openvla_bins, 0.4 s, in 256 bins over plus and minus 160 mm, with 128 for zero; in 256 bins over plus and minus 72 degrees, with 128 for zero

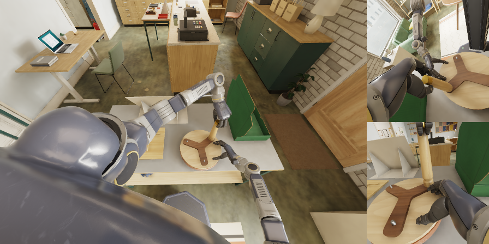R 202 185 782, -67 23 70, 15 -89 44, 87, tips 17 -3 125, 21 98 125, 4 99 125, -13 101 121, -28 99 105. L 191 7 693, 2 58 82, -43 -73 53, 22, tips 11 -27 124, 24 -65 125, 6 -63 125, -10 -43 56, -22 -42 51. Base. Head 32 54. Camera 827, -1 -58 -82

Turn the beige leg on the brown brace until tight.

127 128 128 128 128 128 232 128 127 127 128 128 128 128 128 128 128 127 128 128 128 128 128 128 127 128 84 66 88 129 132 128 128 125 128 129 121 128 128 128 132 128 129 131 128 128 128 128 128
